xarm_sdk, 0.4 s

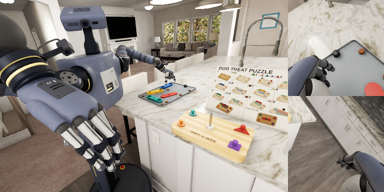R 366 -439 1233, 0 0 -100, 100 0 0, 96, tips 15 -12 123, 21 106 124, 4 106 125, -13 107 122, -28 104 102. L 326 587 1011, 17 -13 -98, -61 -79 0, 62, tips 15 5 125, 15 -99 125, 7 -43 74, -10 -40 66, -21 -40 59. Base. Camera 540 -584 1409, -35 85 -40, 94 34 -9
right.set_servo_cartesian([365.9, -439.3, 1232.7, -180.0, 0.0, 90.0])
right.set_gripper_position(850)
right.move_thumb(14.9, -12.0, 123.1)
right.move_index(21.1, 105.6, 124.2)
right.move_middle(3.9, 106.3, 125.3)
right.move_ring(-12.5, 106.7, 121.6)
right.move_little(-28.2, 104.4, 102.2)
left.set_servo_cartesian([326.4, 587.5, 1011.4, -180.0, -12.2, -37.5])
left.set_gripper_position(545)
left.move_thumb(15.2, 5.3, 124.7)
left.move_index(14.8, -99.2, 125.4)
left.move_middle(6.6, -43.3, 74.3)
left.move_ring(-10.0, -40.4, 65.6)
left.move_little(-21.2, -39.5, 59.2)
base.move(0.0, 0.0, 0.0)

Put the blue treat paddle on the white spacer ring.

right.set_servo_cartesian([366.0, -439.4, 1232.7, -180.0, 0.0, 90.0])
left.set_servo_cartesian([279.3, 672.2, 994.1, -180.1, -12.2, -31.9])
left.set_gripper_position(542)
left.move_thumb(15.3, 5.2, 124.7)
left.move_index(14.9, -99.4, 125.4)
left.move_middle(6.6, -43.4, 74.4)
left.move_ring(-10.1, -40.6, 65.2)
left.move_little(-21.8, -39.2, 59.4)
base.move(-0.1, 0.0, 0.0)
